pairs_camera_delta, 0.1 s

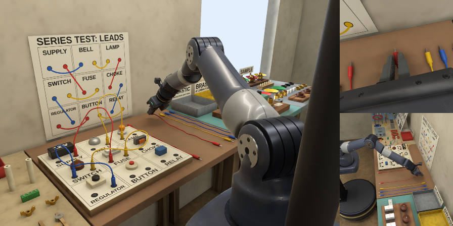R -90 -8 1245, -46 51 72, 67 -33 67, 10. Base. Camera 467, 0 -94 -34

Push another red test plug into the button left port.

position x=+5 y=-35 z=-39 rotation rx=+2.7 ry=-2.1 rz=-15.6 grip=-9 | base forward=+0 left=+0 turn_left=+0.0
